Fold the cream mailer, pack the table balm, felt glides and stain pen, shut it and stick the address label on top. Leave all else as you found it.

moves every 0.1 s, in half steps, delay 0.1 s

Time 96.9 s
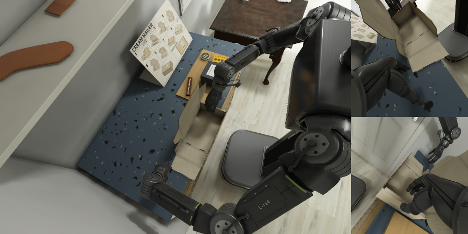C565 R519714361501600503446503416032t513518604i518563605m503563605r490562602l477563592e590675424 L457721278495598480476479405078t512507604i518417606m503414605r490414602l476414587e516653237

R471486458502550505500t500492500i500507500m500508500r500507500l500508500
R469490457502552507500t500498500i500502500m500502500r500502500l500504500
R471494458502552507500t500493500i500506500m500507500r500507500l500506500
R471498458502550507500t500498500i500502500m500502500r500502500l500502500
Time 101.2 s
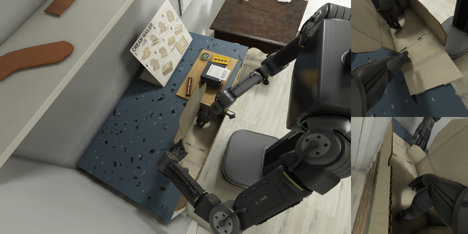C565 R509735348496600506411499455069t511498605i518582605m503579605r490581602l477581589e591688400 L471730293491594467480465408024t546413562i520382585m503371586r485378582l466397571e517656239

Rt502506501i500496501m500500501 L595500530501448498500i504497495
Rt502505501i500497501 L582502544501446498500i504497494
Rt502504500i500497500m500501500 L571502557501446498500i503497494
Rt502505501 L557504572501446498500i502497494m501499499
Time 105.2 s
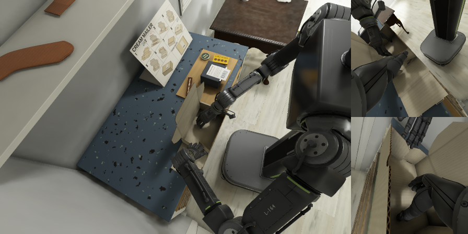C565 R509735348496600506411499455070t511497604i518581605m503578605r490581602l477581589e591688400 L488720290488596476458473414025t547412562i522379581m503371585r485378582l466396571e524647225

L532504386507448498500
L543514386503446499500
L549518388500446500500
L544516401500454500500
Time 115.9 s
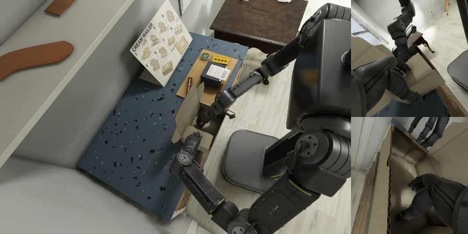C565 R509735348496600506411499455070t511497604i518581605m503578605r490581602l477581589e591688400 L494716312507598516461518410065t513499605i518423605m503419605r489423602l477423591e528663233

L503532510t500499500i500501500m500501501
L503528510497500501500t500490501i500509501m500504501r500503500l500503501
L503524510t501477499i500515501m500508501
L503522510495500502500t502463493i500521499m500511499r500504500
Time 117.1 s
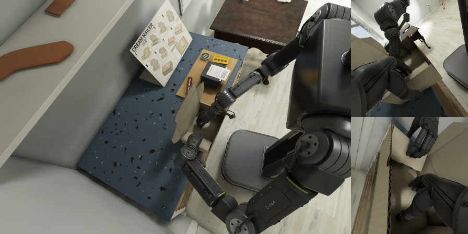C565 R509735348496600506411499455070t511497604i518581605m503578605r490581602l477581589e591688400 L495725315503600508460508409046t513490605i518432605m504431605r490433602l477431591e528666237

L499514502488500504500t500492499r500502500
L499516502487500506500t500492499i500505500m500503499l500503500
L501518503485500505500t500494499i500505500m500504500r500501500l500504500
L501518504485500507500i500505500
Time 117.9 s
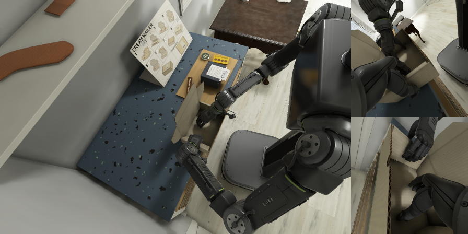C565 R509735348496600506411499455070t511497604i518581605m503578605r490581602l477581589e591688400 L495730315498600497459496409026t513478604i518441605m504438605r490437602l477441591e527667240

L488506492513508494500t500493499i500505499m500504500r500501500l500503500
L488502493515506493500t500493498i499506498m500504499l500503500
L489500494517504493500t500494498i499508498m500505499r500501500
L491498495517502493500t500494498i499509498r500502500l500501500
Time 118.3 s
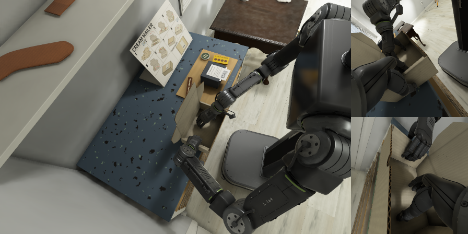C565 R509735348496600506411499455070t511497604i518581605m503578605r490581602l477581589e591688400 L494730314502600503456503410020t513473603i518441605m504440605r490437602l477443592e527668240

L491496495517500493500t500494498i499510498m500506498
L491496495515500493500t500493498i499511498r500502500
L492494497513500494500t500492498i500512497m500507498r500502500
Lt500491498i500513497l501502500
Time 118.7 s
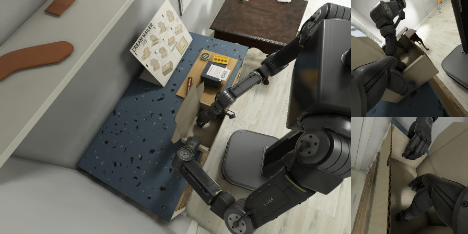C565 R509735348496600506411499455070t511497605i518581605m503579605r490581602l477581589e591688400 L493730314506599512455513412019t514472603i518441605m504440605r490440602l477443592e528668240

L494496498t500490497i500514496m500508498r500502500
L497496497503498499500t500488496i499514496r500503499
Lt500486495i499515496m500509497
Lt500485495
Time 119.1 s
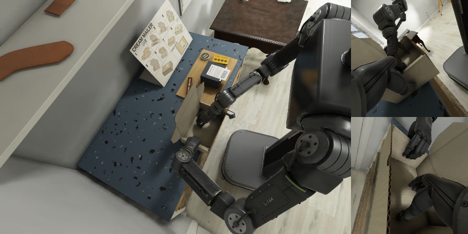C565 R509735348496600506411499455070t511497605i518581605m503579605r490581602l477581589e591688400 L493730314507599514456516412018t513472603i518442605m503441605r490441602l477443592e528669240

Lt500484494i499516495m500509497
Lt501483494l500503499
Lt501482493i499517495m500510497
Lt501481492i499518494
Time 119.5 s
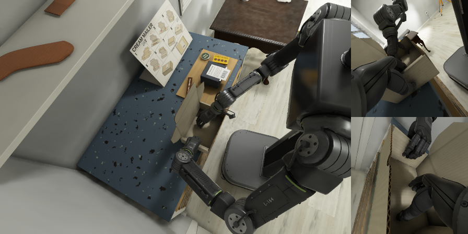C565 R509735348496600506411499455070t511497605i518581605m503579605r490581602l477581589e591688400 L493730314507599514456516412017t513471603i518442606m503442605r490441602l477443592e528669240

L496498499
L496500499495500502500t501479491i499519494m501511496r500503500
L496502499490500505500
L497504501481498510500t502477490i499520493
L497508501472498513500
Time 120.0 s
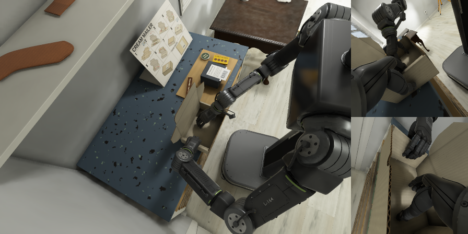C565 R509735348496600506411499455070t511498605i518582605m503579605r490581602l477581589e591688400 L493730314506599511455513412017t513471603i518443606m504442605r489442602l477444591e528668241

L497508501476498513500t502475488i499521492m500512495r500504499
L496506499489500507500
L495504496503498499500t503472486i500521492
L494504494511500493500t503471485i500521492
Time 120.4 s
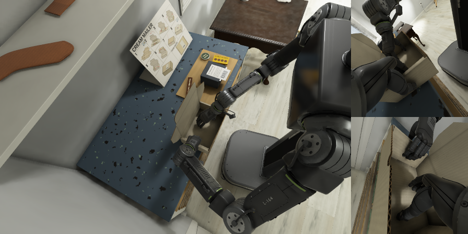C565 R509735348496600506411499455069t511498605i518581605m503579605r490581602l477581589e591688400 L493730314501600502455502411017t513472604i517444605m503443605r489443602l477445591e526667241

L494502494516498491500t503470484i500522492
L494500494519500490500
L494498494516498491500t503469483i499523491m501512496r501504499l500502500e503498497
Le499496496
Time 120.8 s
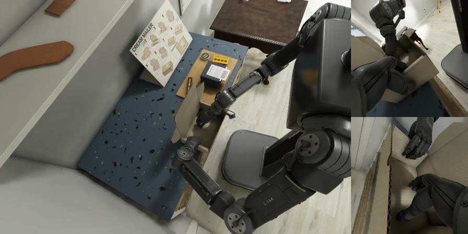C565 R509735348496600506411499455070t511498605i518581605m503579605r490581602l477581589e591688400 L493730314506599512455513411013t513470603i520445605m504444604r489443602l477445591e527668240

Lt503467481i497524489m500514495
hold
L501496504502500501500t504469481i497520491m500510497r500503500
Lt505468480i498521490m501510496l501502500
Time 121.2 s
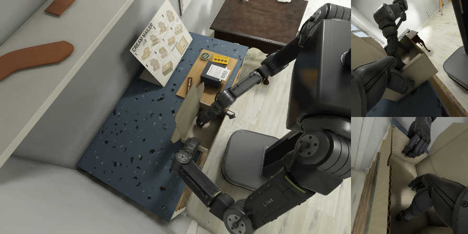C565 R508735348496600506411499455070t511497604i518580605m503578605r490581602l477581589e591688400 L493730313507599514456515411004t512466602i518451604m503449603r490446601l477446591e527668240

L501496504t505467479i498522490m501511496r500503500
Lr500503499
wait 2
L501500504496500501500
L501504504489500502500
L501510504479500505500
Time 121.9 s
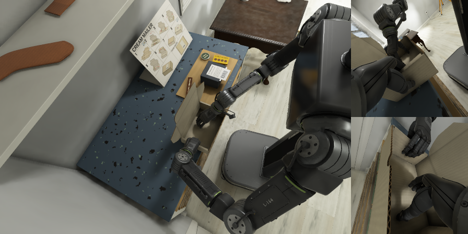C565 R508735348496600506411499455070t511497604i518580605m503578605r490581602l477581589e591688400 L493730313507599512456514411003t513467602i518451605m504450604r490449601l477447591e527668240

L501516504472500507500
L501522504472500507500
L501528504476500506500
L499532502484500503500t506466476r500502500l500501500
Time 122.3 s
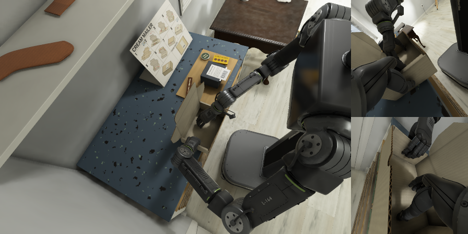C565 R509735348496600506411499455069t511498605i518581605m503579605r490581602l477581589e591688400 L493730313503600500456501410003t513467602i518452604m504451604r490449600l478448591e525667242

L499536502
L500536500494500500500
L500534500
Lt506466477r500503499l500501500
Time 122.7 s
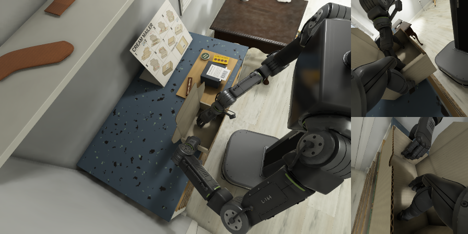C565 R509735348496600506411499455069t510499605i518581605m502580605r490581602l477581589e591688400 L493731313502600496456498410003t513467602i518452604m504451603r490449601l478448591e524667242

hold
hold
L495502502500500500500
hold
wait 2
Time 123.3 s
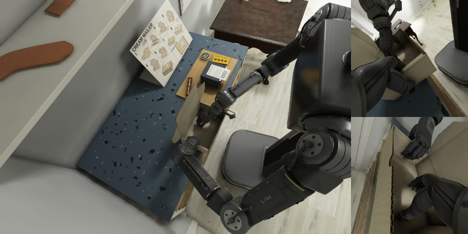C565 R509735348496600506411499455069t511498605i518581605m503579605r490581602l477581589e591688400 L493731313502600496455498411003t513467602i518452604m504451604r490449601l477449591e524667242

hold
L499500502500500500500
hold
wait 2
L499500502
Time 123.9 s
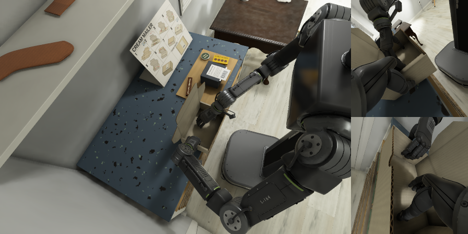C565 R509735348496600506411499455069t511498605i518580605m503579605r490581602l477581589e591688400 L493731313502600497455498411003t513467602i518451605m504450604r490449601l477449591e524667242

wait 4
L499510502498500499500t504471484i498518492m500508497
L500524500496500501500t503477489i499514494m500507497r500502500
L502528501t501489496i498507498m500503499r500501500
L503526499t499499500i498500500m500500501r500499500
L501522498t499500499i499499500m500499500l500499500
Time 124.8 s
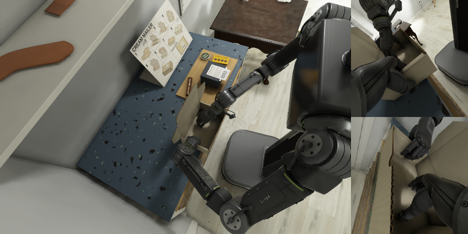C565 R509735348496600506411499455069t511498605i518581605m503579605r490581602l477581589e591688400 L493731314502600496455497411004t514468603i520452605m504451604r490450601l478449591e524667243

L500510500t500499499
L500498500t500499499i499500499m500499499r500499500l500498500
L503488499500498500500t500501500i499498500m500498500r500497500l500497500
L504458499501498503500t500510501i499491500m500491501r500491500l500491500
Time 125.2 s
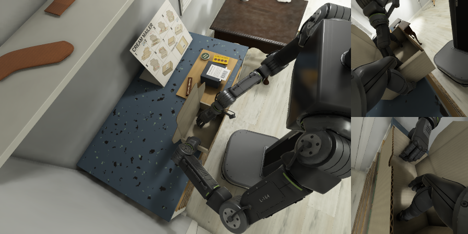C565 R509735348496600506411499455069t511498605i518580605m503579605r490581602l477581589e591688400 L493734313502600495455496411008t513469602i518449605m504449604r490448601l478448591e524668243

L511420498504496506500t500511502i500490501r500492501l499494500
L510392495504494506500t500511501i500491500m499492500r500492501l499493500
L507384492502490501500t500504501i500497500m499497500r500497501l499498500
L500402483501482490500t500506500i500496500m499494500r500494500l500493500
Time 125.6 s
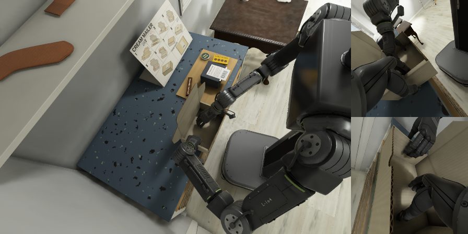C565 R509735348496600506411499455069t511497605i518580605m503579605r490581602l477581589e591688400 L494722313499600497457497410029t513480604i518439605m504439605r490439602l477440591e525663236

L493432472502470482500t500502500i500499500m500497500r500497500l500497500
L490458462503462474500t500507500i500494500m500493500r500492500l500492500
L488474457504458470500t500502500i500498500m500497500r500497500l500494501
L486478455503456469500t500507500i500493500m500494500r500494500l500494500
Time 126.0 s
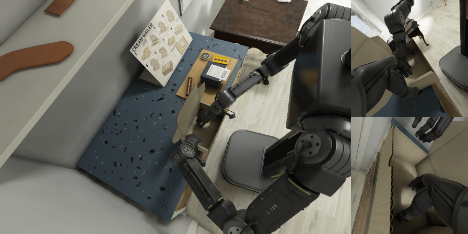C565 R509735348496600506411499455069t511497605i518580605m503579605r490581602l477581589e591688400 L493711309508600499471501404038t513485604i518435605m503434605r490433602l477433592e526658230

L487480453503454469500t500502500i500499500m500498500r500499500l500497500
L487482453503454469500t500507500i500494500m500494500r500494500l500496500
L487482453503454469500t500503500i500499500m500499500r500499500l500498500
L487482453503454469500t500506500i500494500m500495500r500494500l501499500
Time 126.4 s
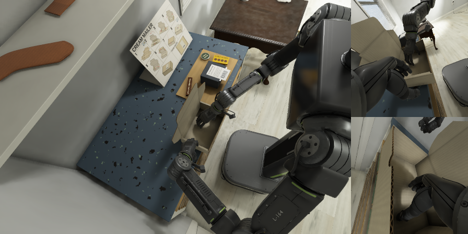C565 R509735348496600506411499455069t511497605i518580605m503579605r490581602l477581589e591688400 L492708301524597504496505400048t513490604i518431605m503429605r490428602l477426592e529654225

L486482455503454469500t500503500i500498500m500499500r500499500l500497499
L488482455503456469500t500506500i500494500m500494500r500494500
L486482455502456471500t500503500i500498500m500499500r500499500l500499500
L486482455503456469500t500505500i500494500m500494500r500494500l500496499
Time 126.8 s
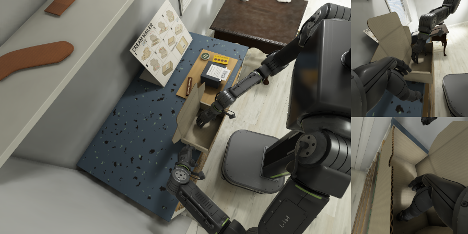C565 R509735348496600506411499455069t511497605i518580605m503579605r490581602l477581589e591688400 L490705295536592512518506402056t513495604i518427605m503426605r490425602l477424591e531651221

L483484458504456470500t500502500i500498500m500500501r500499500l500499500
L471484468507456469500t500505500i500495500m500494500r500494500l500495498
L458486481510458467500t500506500i500495500m500495500l500495498
L439488497514462467500
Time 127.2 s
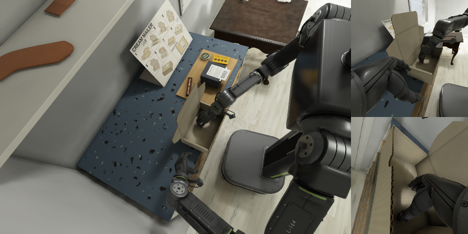C565 R509735348496600506411499455069t511497605i518580605m503579605r490581602l477581589e591688400 L488702288548584526544503410066t513500604i518421605m503421605r490419602l477420590e534647217

L422490515518464466500
L407490528522466468500e456544558
L397492537525466466500
L394494547527468467500
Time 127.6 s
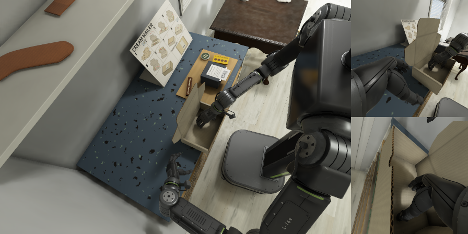C565 R509735348496600506411499455069t511497605i518580605m503579605r490581602l477581589e591688400 L476700290555571544561502421074t513504604i518418605m503417605r489417602l477417589e529654225

L393498555527470467500
L399502574527472472500
L405510593527474473500
L430514611523478478500
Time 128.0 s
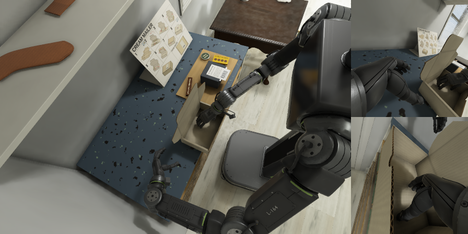C565 R509735348496600506411499455069t511497605i518580605m503579605r490581602l477581589e591688400 L462699297558555560572501430074t513504604i518418605m503417605r490417602l477417589e521659236

L459516619517482483500
L492514610510488491500
L515510588
L521506561
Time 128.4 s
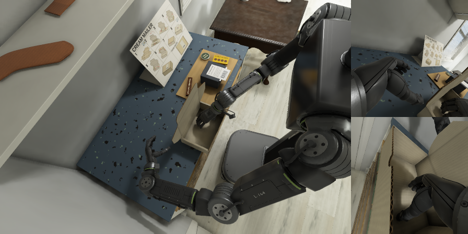C565 R509735348496600506411499455069t511497605i518580605m503578605r490581602l477581589e591688400 L453701314556541571579500438074t513504604i518418605m503417605r490417602l477417589e515663252

L516502533
hold
hold
hold
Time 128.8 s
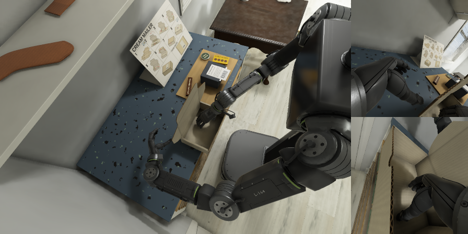C565 R509735348496600506411499455069t511497605i518580605m503579605r490581602l477581589e591688400 L455701322555541572579500439074t513504604i518418605m503417605r490417602l477417589e516666253

hold
L514500497e507500481
L527500490500502500500e516502467
L549500482e534504446
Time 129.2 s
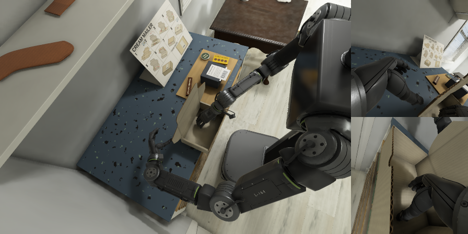C565 R509735348496600506411499455069t511497605i518580605m503579605r490581602l477581589e591688400 L457702321555541572579500439074t513504604i518418605m503417605r490417602l477417589e517666251

L568498476e547506434
L581498476e556504427
L587498482t501500500m500501500r500501500e558502427
L583496500
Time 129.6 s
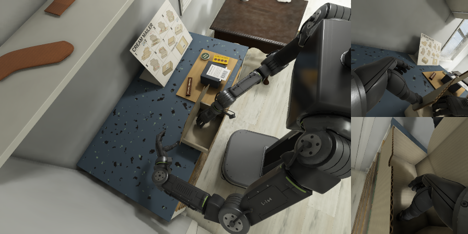C565 R508735348496600506411499455069t511497604i518580605m503578605r490581602l477581589e591688400 L466701318556541572579500439071t511501605i518418605m503417605r490417602l477417589e523666243

L576496519501502498500t502501500i499503500m500503500r500502500l500502501
L561492537t502497500m500502500r500503500
L545490546t502490500i499506501m500503500r500505500l500504502
L530490547t502483500i500509501m500505500
